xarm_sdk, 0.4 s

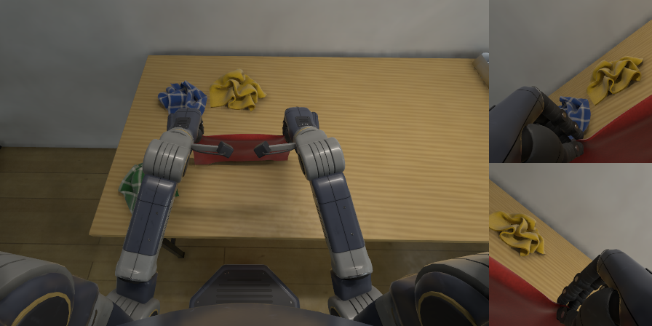R 495 -117 957, 34 1 -94, 94 2 34, 0, tips 16 34 123, 22 48 125, 5 46 125, -13 47 122, -28 49 109. L 491 125 958, 34 0 -94, -94 -2 -34, 0, tips 15 -38 125, 22 -52 126, 3 -50 125, -13 -47 122, -28 -48 109. Base. Head 0 60. Camera 99 0 1483, 50 0 -87, 0 -100 0
right.set_servo_cartesian([494.7, -117.5, 957.2, 160.2, 0.0, 91.0])
right.set_gripper_position(0)
right.move_thumb(15.7, 34.2, 123.5)
right.move_index(21.5, 47.8, 124.8)
right.move_middle(5.0, 46.2, 125.1)
right.move_ring(-12.6, 46.6, 121.7)
right.move_little(-27.7, 48.5, 108.7)
left.set_servo_cartesian([491.5, 125.0, 958.0, -160.0, -0.2, -89.1])
left.set_gripper_position(0)
left.move_thumb(15.1, -37.6, 124.7)
left.move_index(22.3, -52.2, 126.3)
left.move_middle(2.6, -50.1, 125.0)
left.move_ring(-12.7, -46.9, 121.8)
left.move_little(-27.7, -48.4, 109.5)
base.move(0.0, 0.0, 0.0)
head.move(0.0, 60.2)

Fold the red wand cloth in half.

right.set_servo_cartesian([517.7, -117.2, 966.8, 155.4, -0.4, 91.0])
right.move_thumb(20.4, 70.3, 105.4)
right.move_index(18.0, 27.0, 113.3)
right.move_middle(5.4, 36.7, 118.7)
right.move_ring(-12.6, 46.7, 121.7)
right.move_little(-27.6, 48.4, 108.7)
left.set_servo_cartesian([514.7, 126.4, 967.1, -155.0, -0.3, -89.1])
left.move_thumb(20.7, -77.8, 102.6)
left.move_index(18.1, -27.5, 114.0)
left.move_middle(4.8, -39.8, 118.7)
left.move_ring(-12.6, -46.7, 121.7)
left.move_little(-27.6, -48.4, 109.5)
base.move(0.0, 0.2, 0.0)
head.move(-0.1, 60.2)
